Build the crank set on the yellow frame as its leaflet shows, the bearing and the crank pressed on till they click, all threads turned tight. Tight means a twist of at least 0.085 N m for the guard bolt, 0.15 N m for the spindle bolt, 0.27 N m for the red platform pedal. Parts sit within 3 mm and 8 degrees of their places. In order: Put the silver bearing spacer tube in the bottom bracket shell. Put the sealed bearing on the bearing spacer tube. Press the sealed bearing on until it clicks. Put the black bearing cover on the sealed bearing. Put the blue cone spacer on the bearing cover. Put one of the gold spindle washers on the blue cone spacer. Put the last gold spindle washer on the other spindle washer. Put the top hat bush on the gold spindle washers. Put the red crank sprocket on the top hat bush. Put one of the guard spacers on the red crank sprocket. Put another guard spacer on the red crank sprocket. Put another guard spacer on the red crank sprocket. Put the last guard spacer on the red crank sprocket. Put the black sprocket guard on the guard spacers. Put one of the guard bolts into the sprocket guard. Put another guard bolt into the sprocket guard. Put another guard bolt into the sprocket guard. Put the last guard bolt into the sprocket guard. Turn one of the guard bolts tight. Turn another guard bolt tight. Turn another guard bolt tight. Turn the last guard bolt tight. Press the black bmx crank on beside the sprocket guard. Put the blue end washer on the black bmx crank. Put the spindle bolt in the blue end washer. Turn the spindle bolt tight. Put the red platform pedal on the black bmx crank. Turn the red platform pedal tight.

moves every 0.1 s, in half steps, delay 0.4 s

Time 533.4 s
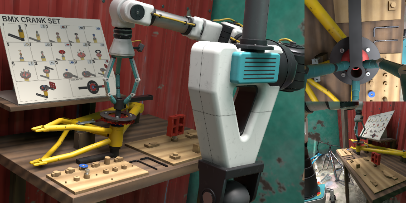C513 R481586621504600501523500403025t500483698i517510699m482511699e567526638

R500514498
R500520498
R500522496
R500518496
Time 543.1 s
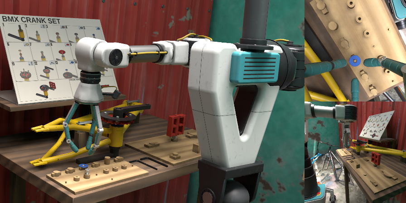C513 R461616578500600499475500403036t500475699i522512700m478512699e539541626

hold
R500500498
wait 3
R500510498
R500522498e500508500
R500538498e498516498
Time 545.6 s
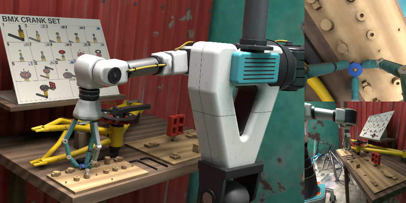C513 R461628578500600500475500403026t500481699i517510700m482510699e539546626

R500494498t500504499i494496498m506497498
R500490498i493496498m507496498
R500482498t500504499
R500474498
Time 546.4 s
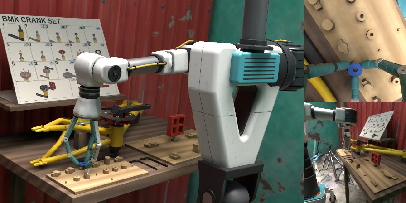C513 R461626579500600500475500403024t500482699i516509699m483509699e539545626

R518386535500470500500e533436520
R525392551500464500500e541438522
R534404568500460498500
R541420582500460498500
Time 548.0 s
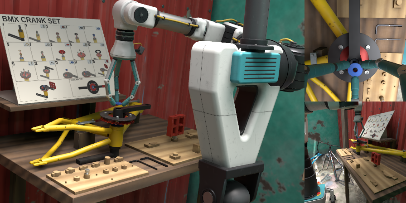C513 R481587620500600500530500405024t500482699i516509699m483509699e570526638

hold
R500500496
R500504496
R500508496
R500510496
R500508496
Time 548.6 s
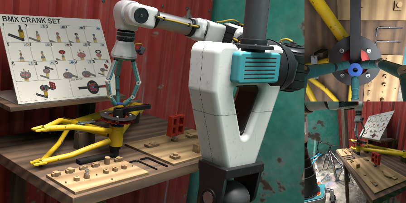C513 R481587621500600500530500405024t500482699i516509699m483509699e570526638

R500506498
R500504498
hold
R500500496
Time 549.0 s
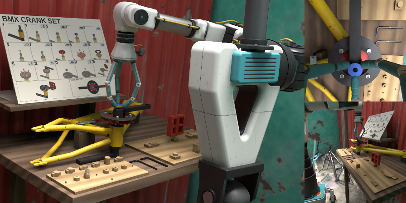C513 R481589621500600500530500405024t500482699i516509699m483509699e570527639

hold
hold
Rt500502499i497498499m503499499
Rt500501500i500500501m500500501
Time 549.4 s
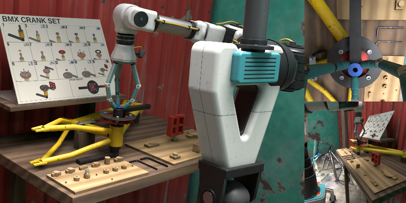C513 R481590621500600500530500405024t500482699i516509699m483509699e570528639

Rt500499500i501501500m499500500
Rt500498500i501501500m499501500
Rt500497500i502501499m498501499
Rt500497500i502501500m498501500
Rt500497500i503502500m498501500
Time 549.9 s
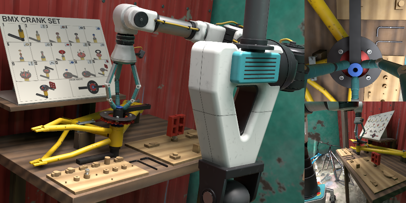C513 R481590621500600500530500405026t500481699i517510700m482510700e570528639

Ri503501500
Rt500498500i502501500m499501500
hold
hold
hold
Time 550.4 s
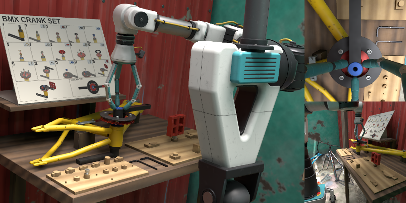C513 R481590621500600500530500405034t500477699i521512699m480511699e570528639

R500486498t500501500i497498499m502499500
R500474494500502500500t500505499i493496498m507496498
R495460478500516502500t500501500i498499500m501499500
R490458456500532500500t500499501i503502501m498502501
R480470427500550500500
R475492403500560500500e457478486
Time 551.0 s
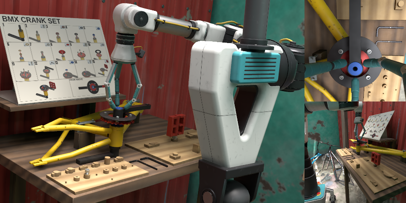C513 R481588621500600500530500405029t500477699i518510698m482510699e570527639

R472512391500568500500m499500500e451488485
R472524389500570500500e447496483
R472534391498570500500e443506481
R472540393498570500500
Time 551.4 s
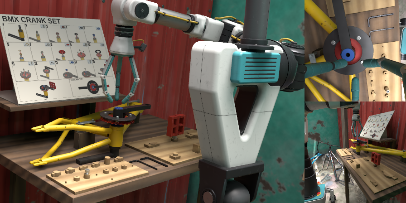C513 R478583610500600500503500400034t500476700i520512699m480512700e565523637

R474546395498570500500
R474550397500570500500
R475556401500570500500
R475562405500570500500
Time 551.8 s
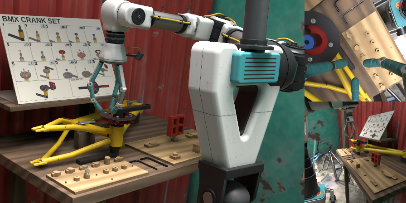C513 R473589591500600500461500408034t500476700i520512699m480512700e554523633

R477570413498562502500
R482576425498550502500
R489566449498532502500
R494552470e483526489
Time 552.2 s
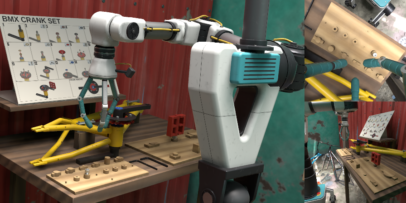C513 R469598575500600501429501430034t500476700i520512699m480512700e544525629

R497534488
R500522494500500500500
R500512498
hold
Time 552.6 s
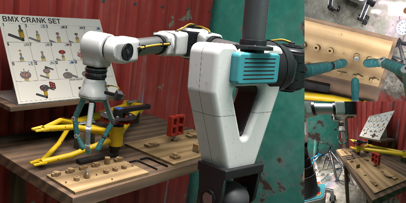C513 R466611563500600500412500453034t500476700i520512699m480512700e535533623

hold
hold
R500508498
R500520498
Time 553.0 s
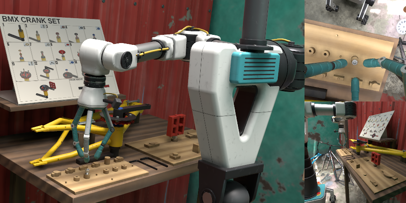C513 R466615563500600500412500453034t500476700i520512699m480512700e534534623

R500536498
R500542498
R500538498
R500526498
R500516498
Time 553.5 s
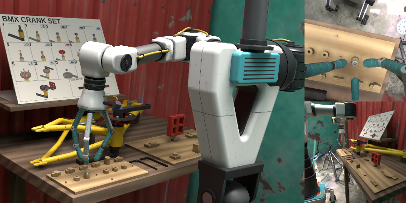C513 R466617563500600500412500453034t500476700i520512699m480512700e534535623

R500510498
hold
hold
hold
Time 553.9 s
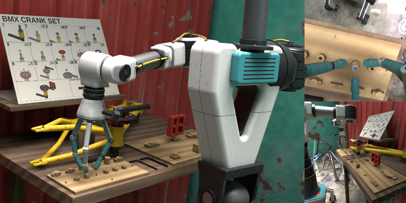C513 R466624563500600500412500453034t500476700i520512699m480512700e534540623

Rt500503500i498499500m503499500
Rt500506500i496497500m504498500
Rm504498500
Rt500506500i496498500m504497500
Rt500506500i496498500m504497500
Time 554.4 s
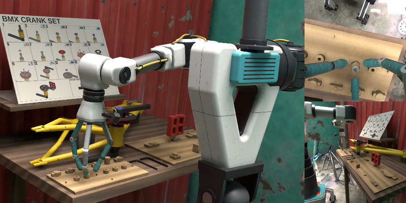C513 R466625563500600500412500453033t500477700i520512699m480511700e534540623

Rt500506500i496498500m504497500
Rt500506500i496498500m504498500
Rt500506500i496498500m504498500
Rt500506500i496498500m504498500
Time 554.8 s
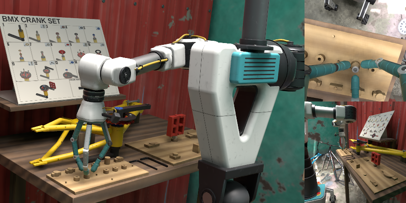C513 R466625563500600500412500453019t500486700i515508699m486508700e534540623

Rt500502499i499499499m502499499
Rt500505497i494496497m507496497
R500500496t500509496i488493495m512493495
Rt500512495i486492494m514492494
